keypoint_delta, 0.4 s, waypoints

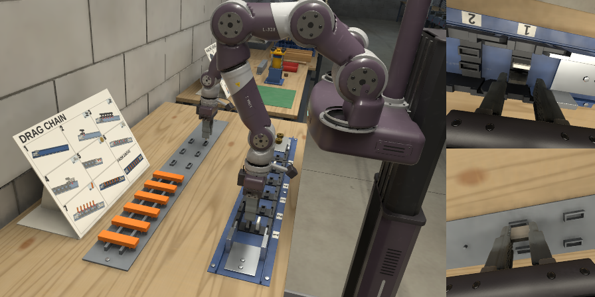R -21 597 1353, -1 100 1, -25 1 -97, 27. L 120 588 834, 0 100 -1, -25 -1 -97, 42. Base. Camera 656, 3 44 90, 100 -7 0

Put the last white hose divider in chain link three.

R563478386495500475508500526 L351497516501501503501499503 B500500500
